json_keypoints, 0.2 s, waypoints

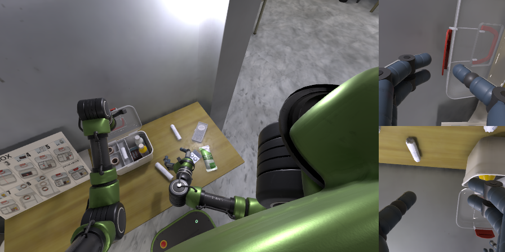R 417 -150 172, 82 -3 -58, -7 99 -14, 63, tips 0 -41 146, 12 40 147, -12 40 147. L 686 42 327, 82 -3 -57, -57 2 -82, 26, tips 0 22 145, 12 -21 147, -12 -21 147. Base. Camera 93 -37 946, 47 -28 -84, -51 -86 0
{"right": {"points": [318.8, -147.2, 241.4, 419.8, -191.5, 178.2, 414.0, -109.2, 166.3], "thumb": [0.0, -40.7, 145.7], "index": [11.5, 39.8, 146.7], "middle": [-11.5, 39.6, 146.7]}, "left": {"points": [587.3, 45.7, 395.3, 673.1, 42.1, 308.4, 699.3, 41.4, 346.6], "thumb": [0.0, 22.2, 145.5], "index": [11.5, -21.1, 146.5], "middle": [-11.5, -21.3, 146.9]}, "base": [0.0, 0.0, 0.000]}

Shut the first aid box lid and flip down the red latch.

{"right": {"points": [319.0, -147.0, 241.4, 419.9, -191.5, 178.2, 414.1, -108.8, 166.3], "thumb": [0.0, -40.3, 145.8], "index": [11.5, 40.3, 146.7], "middle": [-11.5, 39.9, 146.7]}, "left": {"points": [605.8, 43.8, 390.1, 686.3, 41.3, 298.8, 712.4, 40.2, 331.3], "thumb": [0.0, 21.2, 145.4], "index": [11.5, -20.1, 146.5], "middle": [-11.5, -20.3, 146.9]}, "base": [-0.1, -0.1, 0.000]}
